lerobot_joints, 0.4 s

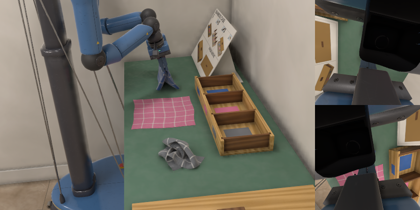R joints -40 -9 114 -2 -91 -52, 357 4 120, 22 13 -97, 97 2 22, 7. L joints -23 -17 122 1 -90 -66, 355 96 120, 23 -11 -97, -97 -3 -23, 4. Torso joints 785. Base. Camera 257 -1662 825, 3 88 -47, 100 -7 -7
{"right_j1.pos": -39.8, "right_j2.pos": -8.6, "right_j3.pos": 114.5, "right_j4.pos": -2.4, "right_j5.pos": -91.4, "right_j6.pos": -52.4, "right_grip.pos": 7, "left_j1.pos": -22.6, "left_j2.pos": -17.4, "left_j3.pos": 122.1, "left_j4.pos": 1.0, "left_j5.pos": -89.9, "left_j6.pos": -66.3, "left_grip.pos": 4, "t1.pos": 784.7, "forward.pos": 0.0, "left.pos": 0.0, "turn_left.pos": 0.0}

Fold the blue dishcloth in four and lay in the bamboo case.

{"right_j1.pos": -22.8, "right_j2.pos": -16.0, "right_j3.pos": 122.1, "right_j4.pos": -2.3, "right_j5.pos": -82.3, "right_j6.pos": -69.1, "right_grip.pos": 6, "left_j1.pos": -38.8, "left_j2.pos": -8.6, "left_j3.pos": 115.7, "left_j4.pos": -8.5, "left_j5.pos": -84.7, "left_j6.pos": -52.6, "left_grip.pos": 4, "t1.pos": 784.8, "forward.pos": 0.1, "left.pos": -0.1, "turn_left.pos": 0.0}
